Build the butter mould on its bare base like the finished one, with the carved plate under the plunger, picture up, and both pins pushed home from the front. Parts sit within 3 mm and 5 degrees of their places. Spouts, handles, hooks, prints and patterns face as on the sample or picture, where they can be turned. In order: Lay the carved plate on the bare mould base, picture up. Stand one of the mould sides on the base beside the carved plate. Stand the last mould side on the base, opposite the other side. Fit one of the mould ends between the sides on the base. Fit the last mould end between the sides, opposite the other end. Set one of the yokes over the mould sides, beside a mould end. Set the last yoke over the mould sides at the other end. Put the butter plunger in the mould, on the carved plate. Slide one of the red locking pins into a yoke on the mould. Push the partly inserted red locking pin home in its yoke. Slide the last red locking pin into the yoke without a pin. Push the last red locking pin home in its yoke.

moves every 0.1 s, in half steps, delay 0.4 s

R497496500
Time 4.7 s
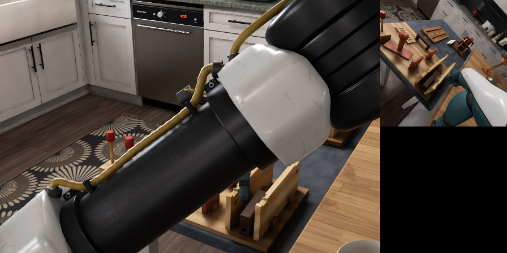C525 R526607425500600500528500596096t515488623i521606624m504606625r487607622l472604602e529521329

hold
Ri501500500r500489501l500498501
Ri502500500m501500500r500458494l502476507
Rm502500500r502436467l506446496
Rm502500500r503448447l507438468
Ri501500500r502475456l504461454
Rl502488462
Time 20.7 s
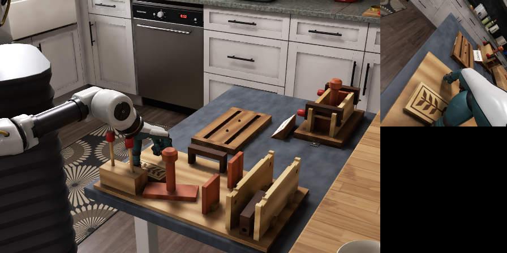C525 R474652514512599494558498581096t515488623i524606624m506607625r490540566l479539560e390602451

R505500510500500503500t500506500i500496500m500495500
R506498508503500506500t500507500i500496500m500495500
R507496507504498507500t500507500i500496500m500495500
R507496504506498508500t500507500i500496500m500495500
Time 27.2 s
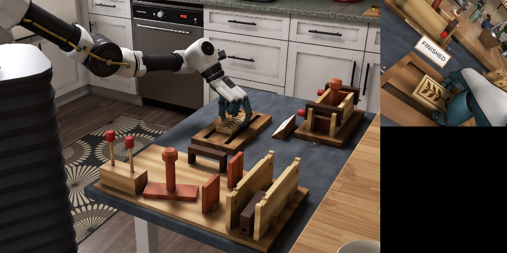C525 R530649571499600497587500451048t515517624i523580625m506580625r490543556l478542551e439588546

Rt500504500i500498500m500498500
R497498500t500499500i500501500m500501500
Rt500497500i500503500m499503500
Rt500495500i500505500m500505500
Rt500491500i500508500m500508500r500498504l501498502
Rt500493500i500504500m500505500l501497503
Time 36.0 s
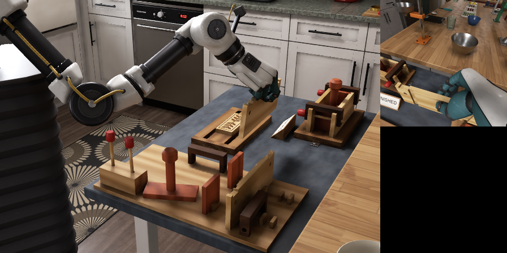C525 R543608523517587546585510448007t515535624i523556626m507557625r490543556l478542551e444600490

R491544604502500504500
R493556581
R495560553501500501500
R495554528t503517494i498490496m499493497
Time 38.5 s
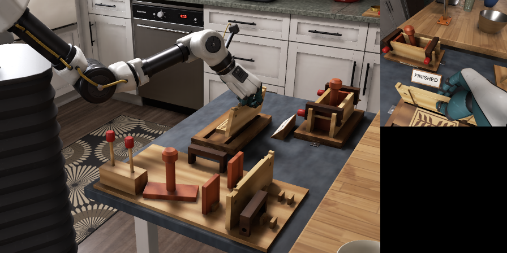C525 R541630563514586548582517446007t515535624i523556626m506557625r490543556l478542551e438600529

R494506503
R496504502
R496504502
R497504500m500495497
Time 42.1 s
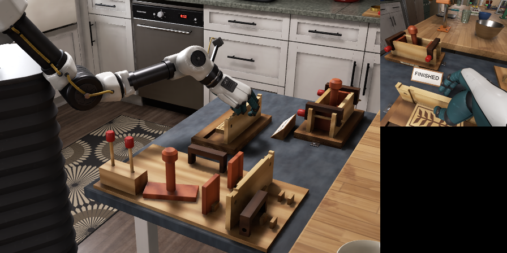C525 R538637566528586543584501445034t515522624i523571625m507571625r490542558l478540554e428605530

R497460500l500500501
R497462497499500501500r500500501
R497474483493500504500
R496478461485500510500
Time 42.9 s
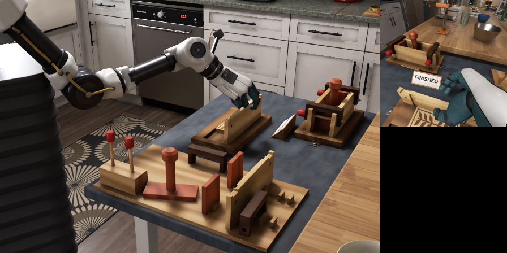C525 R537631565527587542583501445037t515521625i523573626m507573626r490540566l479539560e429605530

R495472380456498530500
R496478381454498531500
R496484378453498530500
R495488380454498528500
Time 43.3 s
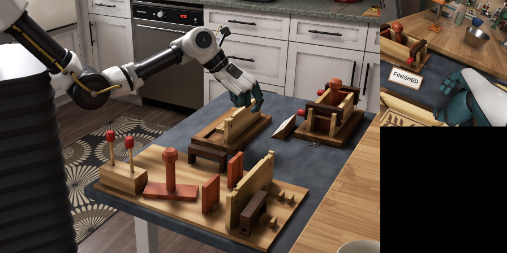C525 R537627548515596523584500445037t515521625i523573626m507573626r490540566l479539560e435603525

R494496377453498527500
R494502377451500529500
R495510380454500528500
R495514383454498528500
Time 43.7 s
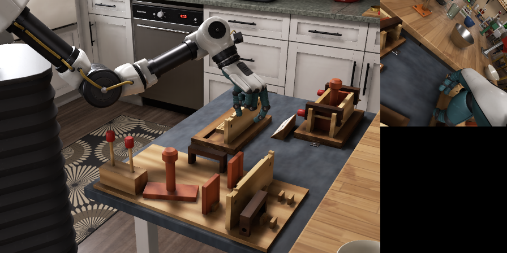C525 R536623523495600494584501446037t515521625i523573626m507573626r490540566l479539560e444599518

R495516388457498526500
R495514405464498521500
R493510428472498515500
R496504458483498509500
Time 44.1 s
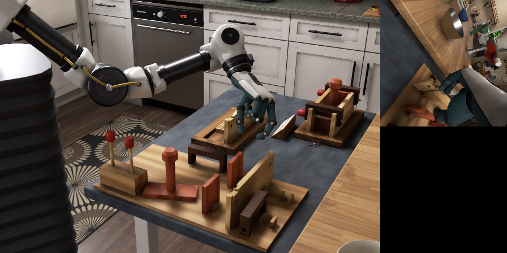C525 R535623498476590464585501447037t515521625i523573626m507573626r490540566l479539560e449596511

R495500479490500505500
hold
hold
hold
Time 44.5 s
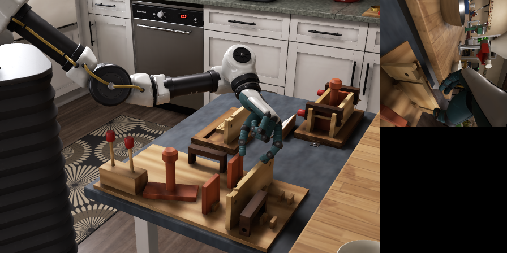C525 R534626478464574443585501448037t515521625i523573626m507573626r490540566l479539560e452593505

R499502501t500506500i500494500m500494500
R496508502
R496520502t500506500i500494500m499494500
R496530502t500505500i500494500m499494500
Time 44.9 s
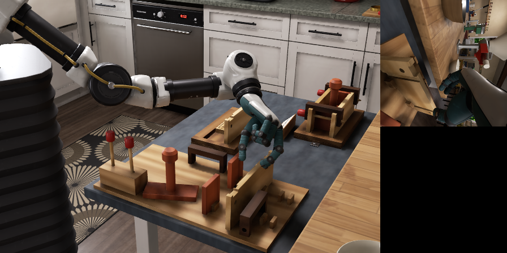C525 R534627475463570440585500448037t515521625i523573626m507573626r490540566l479539560e452593505

R496536502t500505500i500494500m500494500
R496536502t500505500i500494500m500494500
R497526500t500505500i500493500m500494500
R497516500t500505500i500494500m500494500
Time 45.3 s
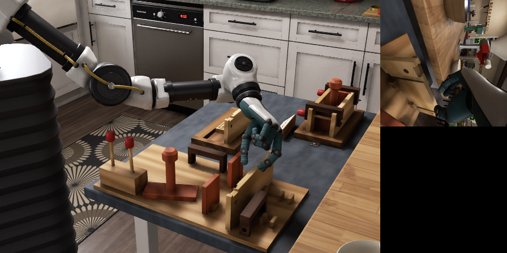C525 R534630475463571440585500448025t515527625i523567626m506566626r490540566l479539560e452593505

Rt500505499i500493499m500494499
Rt500502499i500496499m500498499
Rt501508498i499496499m500497498r500500499l500500499
Rt502515495i499494497m500494497r500500497l501500497
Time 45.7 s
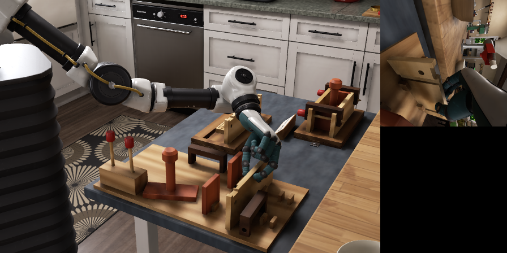C525 R534637475463570440585500448012t515533625i524559626m506559626r490540566l479539560e452593506

Rt502520493i498492496m499492496
Rm499492496r500500497
Rt502518494i498491497m499491496r500500497l501500497
hold
Rr500500497
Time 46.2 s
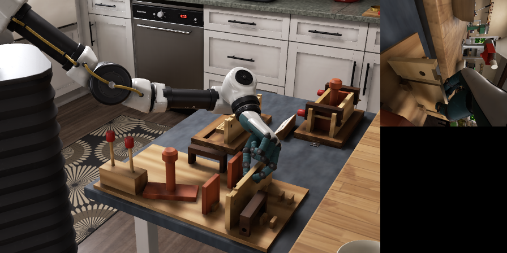C525 R534637475463571440585500448008t515533625i524556626m507557625r490540565l479539559e452593506

R497492500r500500497l500500498
R497484500
R497462503500498500500
R496434504r500501498l500501498
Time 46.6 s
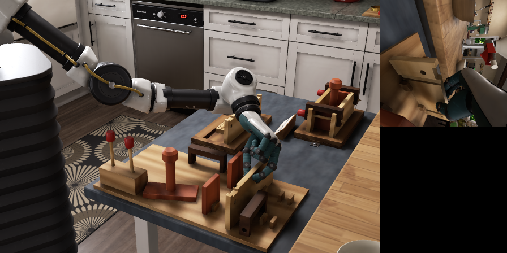C525 R534637475463571440585500448007t515534624i524556626m506556625r490540561l479539555e452593506

R495408511500490500500
R492396523500480500500
R489404541501466501500i498490496r499501499l500501499
R483426556501454501500
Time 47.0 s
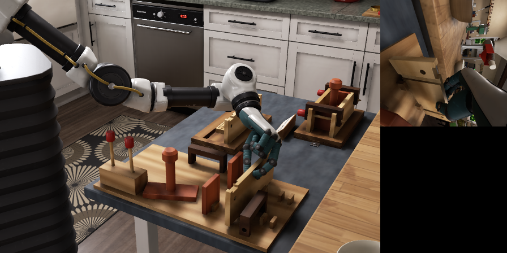C525 R534633475463571439586500448007t515534624i524556626m506556625r491540558l479539553e451593506

R481448567500444503500
R480462571500440503500r500502499l500501500
R481470573502438504500
R481474570502438504500
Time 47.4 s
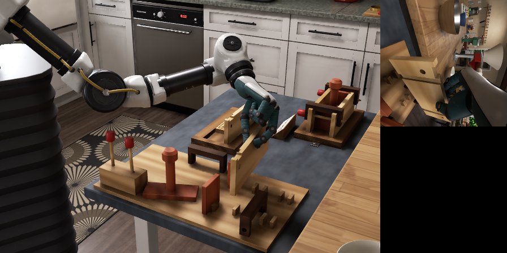C525 R533616480473571435593501463007t515534624i524556626m506556625r490541557l479541551e449596503

R481474570500438503500
R481476570500438503500
R481478570499438504500
R481482570499438504500
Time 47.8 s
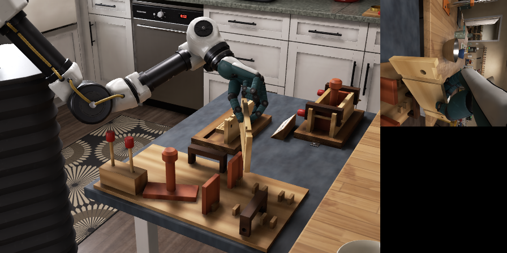C525 R531609494500571430600503503007t515534624i524556625m506556625r490543556l478542551e440604503

R483484569499438504500
R483486569500438503500
R482488566499436501500
R482492566497436503500
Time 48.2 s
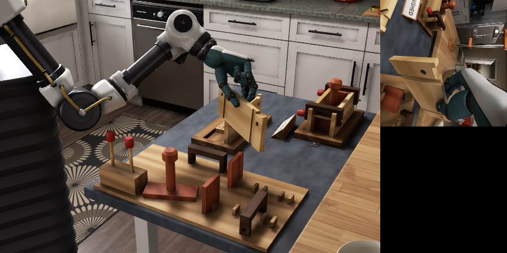C525 R529605507527571435590506543007t515534624i524556625m506556625r490543556l478542551e433608504

R482494566497436503500
R485498566497438503500
R485502566497438503500
R487504564497438503500
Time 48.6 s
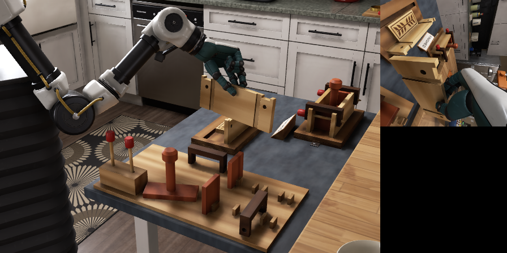C525 R526604521550571451564508576007t515534624i524556625m506556625r490543556l478542551e429610504

R485506566497436503500
R488508565497436503500
R488512565497436503500
R489514564497438500500
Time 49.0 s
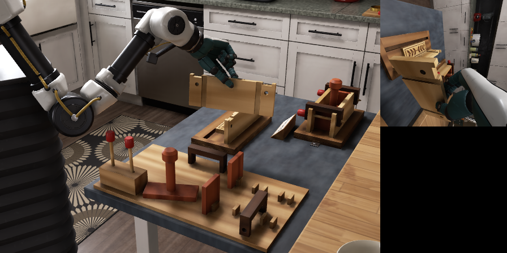C525 R524604535565571473528511596007t515534624i524556625m506556625r490543556l478542551e429610501

R489516564497438500500
R489518564497438500500
R489518564497436500500
R491520565497438500500
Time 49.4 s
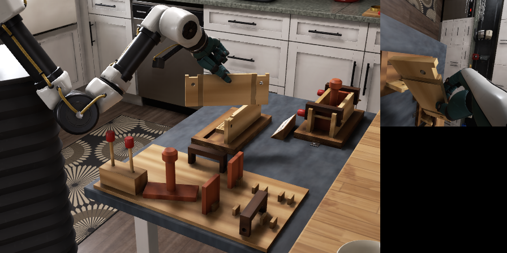C525 R522606548570571501485513598007t515534624i524556625m506556625r490543556l478542551e432608500

R492526564497438500500
R491536563496440499500
R492550553497450497500
R493566540500462497500
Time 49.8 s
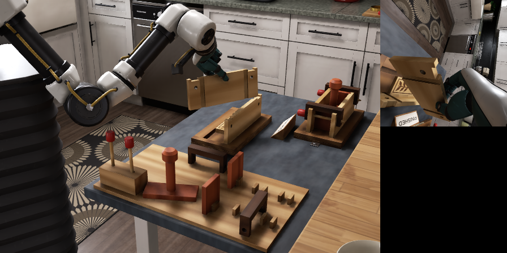C525 R520611562564571528446515583007t515534624i524556625m506556625r490543556l478542551e438605503

R494566524499476499500
R495550511500488500500
R496524504
R497508500
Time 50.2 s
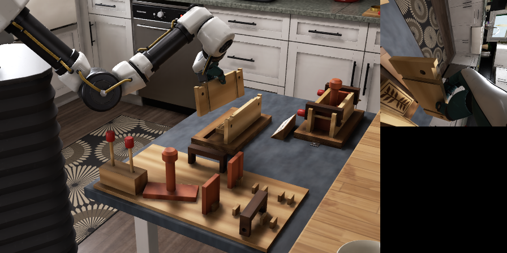C525 R519620574550572548420517558007t515534624i524556625m506556625r490543556l478542551e444600513

hold
hold
hold
R500498500
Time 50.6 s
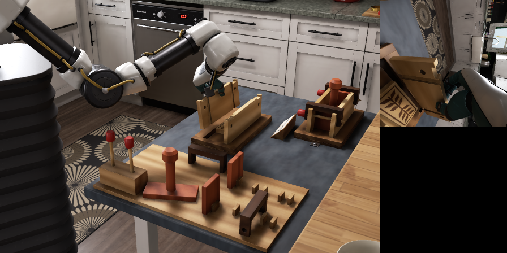C525 R518629576546572552416517551007t515534624i524556625m506556625r490543556l478542551e444599516

R501500499500498500500
R501504499
R500504500
R499506501
R499504501
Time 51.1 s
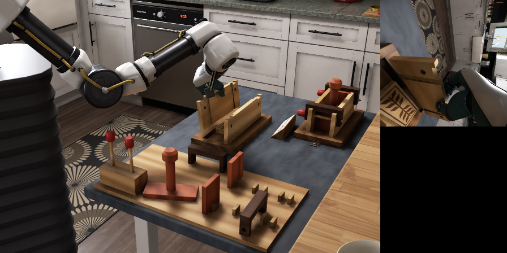C525 R518629576546572552416517551007t515534624i524556625m506556625r490543556l478542551e444599516

R497506500
R499506499
R499508499
R499506499
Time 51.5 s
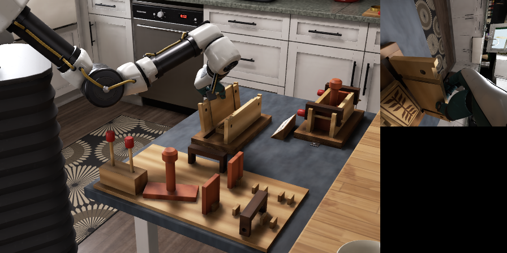C525 R519631576546572553415517551007t515534624i524556625m506556625r490543556l478542551e445598516

R499504499
R497504500
R497504500
R496502502
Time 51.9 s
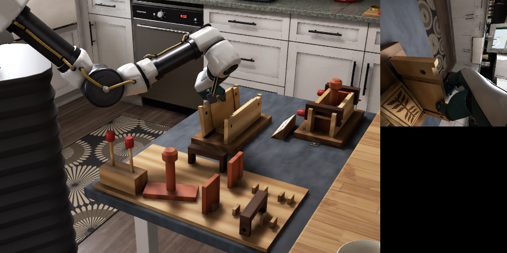C525 R519633576546572553415517550007t515534624i524556625m506556625r490543556l478542551e445598516

R497500503501498501500
R501498501503498506500
R507496498506500511500
R508496497506500511500
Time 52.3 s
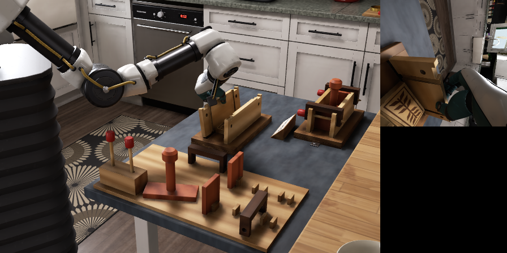C525 R519635576546572553415517551007t515534624i524556625m506556625r490543556l478542551e445598516

R507496498507500510500
R506496500506500508500
R506498500504500507500
R507500498506500508500
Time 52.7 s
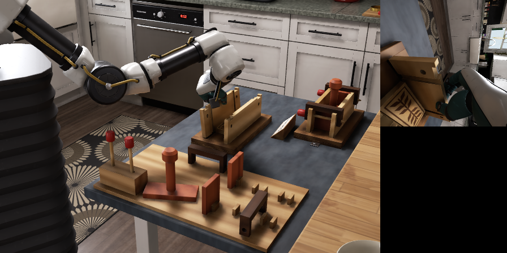C525 R520635576542573555414511550007t515534624i524556625m506556625r490543556l478542551e447597516

R504502496506500508500
R501502496
R496502496503500500500
R494502497503500497500
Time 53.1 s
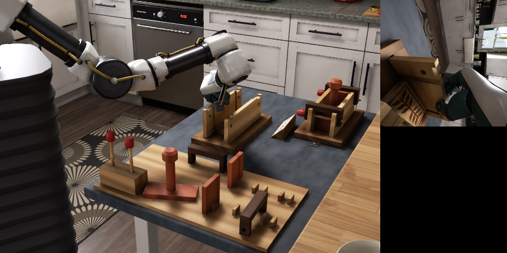C525 R522635576538573558414505550007t515534624i524556625m506556625r490543556l478542551e450593516

R494504497503500497500
R496504499
R496502499
hold
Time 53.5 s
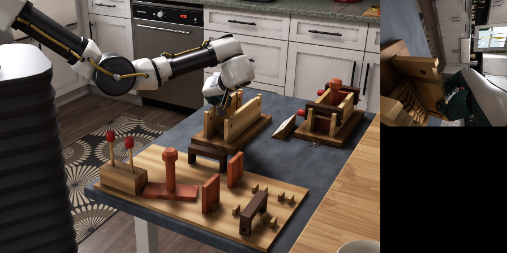C525 R523637575536572560414501551007t515534624i524556625m506556625r490543556l478542551e452591516

hold
Rt501511497i499494498m500495498
Rt500502500i500499500m500499500
Rt500498500i500502500m500502500
Rt500497500i500504500m500504500
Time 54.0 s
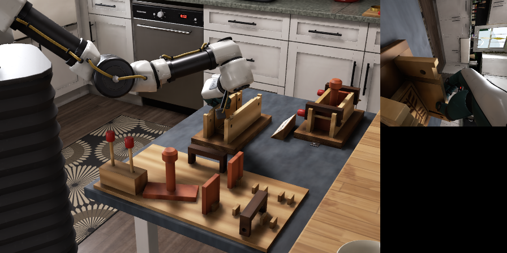C525 R522638575536571561414501551008t515534625i524556626m506556626r490543556l478542551e452592515

Rt500493499i500509499m500509499r500499501l500499501
Rt500486499i500515499m500515499r500497503l500500503
Rt500490500i500512500m500512500r500499505l500499504
Rr500499504l501497504
Rr500500506l501498505
Rt500501500
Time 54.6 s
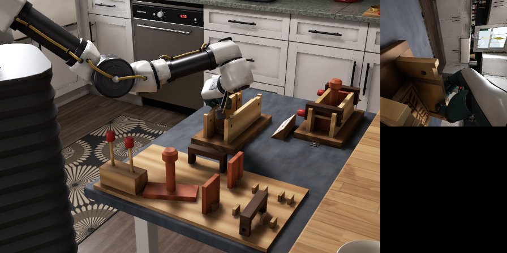C525 R522638574536571560414501551019t515529624i524563625m506563625r490542556l478541551e452592515

R496492502r500500504
R496480502l500500502
R496464499
R497442492r500500501
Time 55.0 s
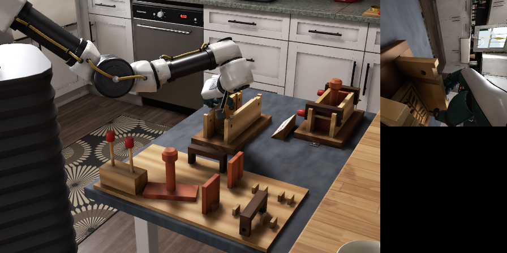C525 R522638575536571560414501551037t515520625i524572625m506572625r490540563l479539557e452592515

R495436473
R491450445497500503500
R486476413494500503500
R485490387493500504500
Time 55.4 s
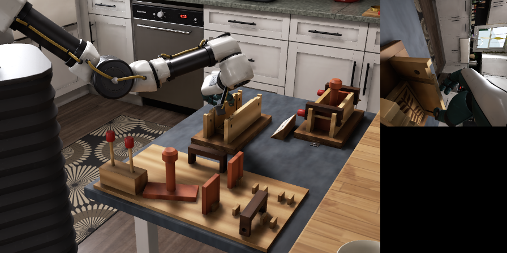C525 R522634574536571560414501551036t515521624i524572625m506572625r490540565l478539560e451592514

R483496369492500506500
R481496365492500506500
R481496362492500506500
R481496365492500506500
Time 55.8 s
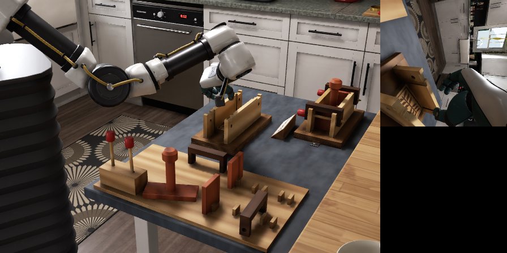C525 R521626562536573559414501551036t515521624i524572625m506572625r490540566l478539560e451594505

R481496365492502506500
R481496365490500505500
R481494365490500505500
R483494363492500506500
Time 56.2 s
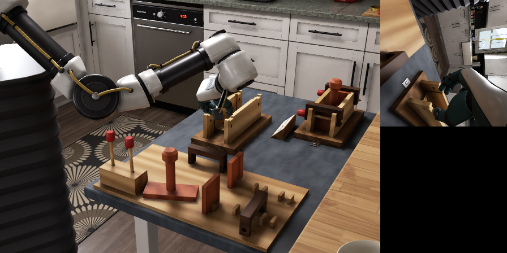C525 R518626535533577554414501551036t515521624i524572625m506572625r490540566l478539560e449593484

R483496363492500506500
R483496366492500506500
R483498375492500506500
R485500390493502504500
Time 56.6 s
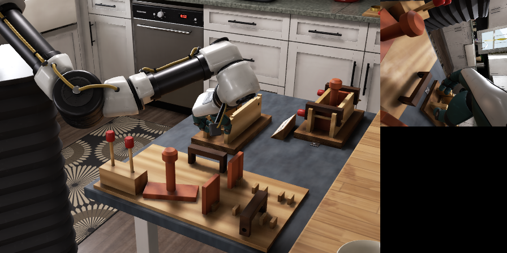C525 R515626508530582549414501551036t515521624i524572625m506572625r490540566l478539560e446586464

R487508414494502503500
R491516448496500502500
R494518478
R496510496
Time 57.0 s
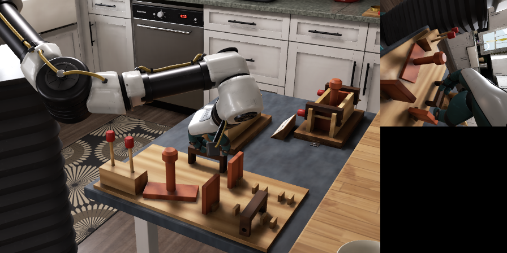C525 R512626482527585545414500552036t515521624i524572625m506572625r490540566l478539560e443576451

R497502500497500500500
hold
hold
hold
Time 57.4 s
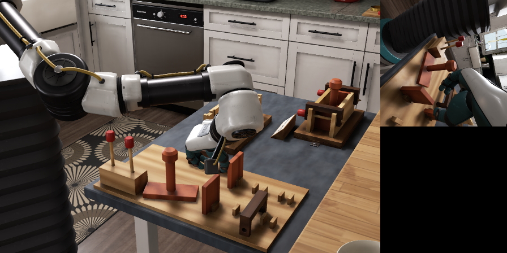C525 R511630472526586543415500552036t515521624i524572625m506572625r490540566l478539560e443574450

hold
hold
R496496504
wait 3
R499500501t500505500i500495500m500495500
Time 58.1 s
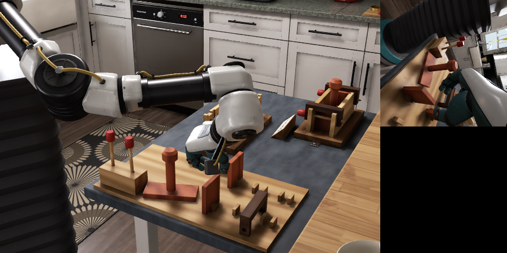C525 R511630472526587543415500552036t515521624i524572625m506572625r490540566l478539560e444574450

R499506501
R497518503t500505500i500495500m500495500
R497526503500498500500t500504500i500495500m500495500
R497532503t500504500i500495500m500495500
R497532503t500504500i500495500m500495500
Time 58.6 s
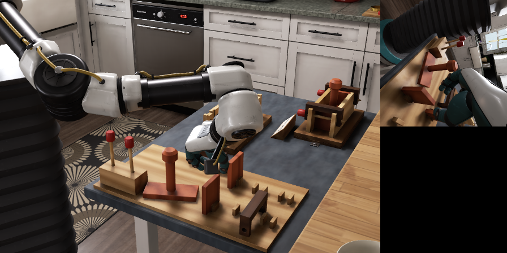C525 R511630472526587543415501552035t515522624i524572625m506572625r490540566l478539560e443574450

R496524502t500504500i500495500m500495500
R496514502t500504500i500495500m500495500
Rt500504500i500495500m500495500
Rt500504500i500494500m500495500
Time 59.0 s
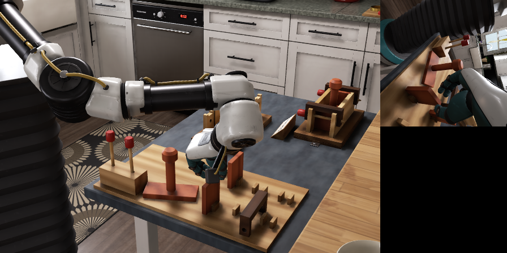C525 R511635472526586543414500551022t515528624i524565625m506565625r490540566l478539560e445577453

Rt500502500i500494500m500494500
Rt500503499i500498499m500498499
Rt501510497i499497498m500497498r500500498l501500498
Rt501516495i498496498m499496497r500500497l501500497
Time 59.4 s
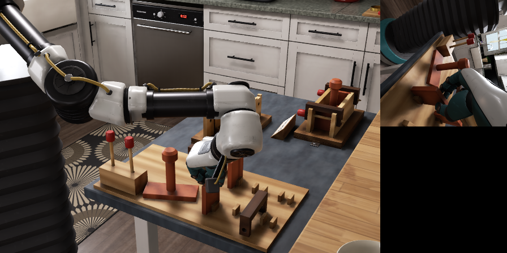C525 R511639472526586543414500551011t515533624i524559626m506559626r490540566l478539560e446579456

Rt501516495i498494498m499494497
R497496503i499492497m499493496r500500497l501500497
Rr500500497
R497492503i499492497m500493497l500500498
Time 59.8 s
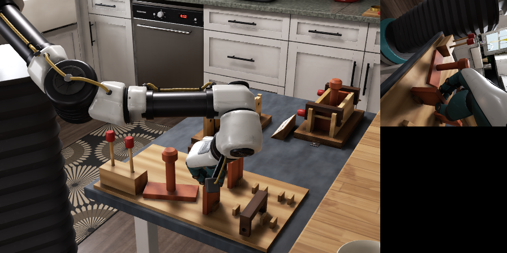C525 R511639472526587543414500551009t515533625i524556626m506556626r490540566l479539559e446578456

R496482502r500500497l500500498
R497460503500502500500
R497432506r500501497l500501498
R504408523500510500500
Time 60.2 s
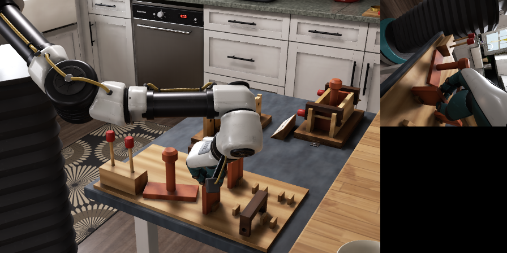C525 R511639472526587543414500551007t515534624i524556625m506557625r490540562l479539556e446579456

R507396548500518500500
R515402580500532500500r499501498l500501498
R522416611500542500500
R528442631503550500500
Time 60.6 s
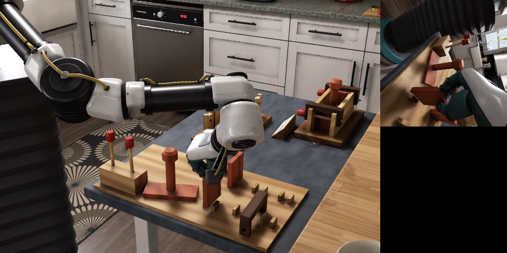C525 R511633473526587543415500552007t515534624i524556625m506557625r491540559l479539554e444576452

R533468640503554500500t502515495r500502499l500501499
R534488639503554500500
R534496639501554499500
R534496633501552499500
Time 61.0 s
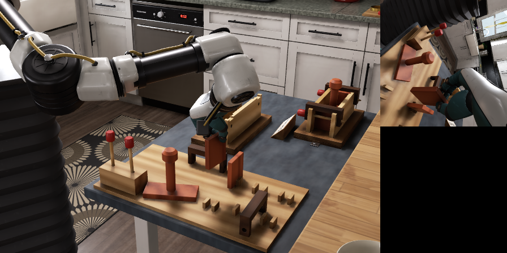C525 R515615486534587536426501567007t515534624i524556625m506557625r490541556l478541551e441568444

R533496629501550499500
R532496623500548497500
R531496619500548497500
R529496618500546497500
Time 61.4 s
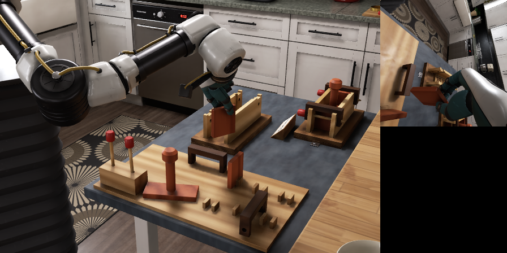C525 R521612511544587523453500588007t515534624i524556625m506557625r490543556l478542551e441579452

R529496618500546500500
R530498621500548500500
R531498625499550499500
R531498631499552499500
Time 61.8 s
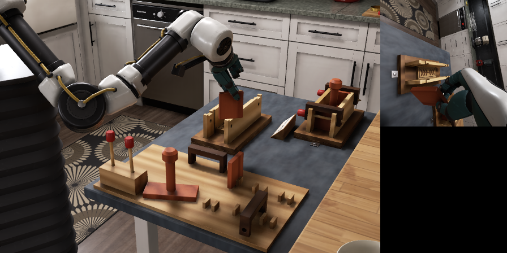C525 R528611534549587508484500599007t515534624i524556625m506557625r490543556l478542550e443597479

R533496638499552499500
R528494628499548499500
R524494610497540497500
R515506580497530497500
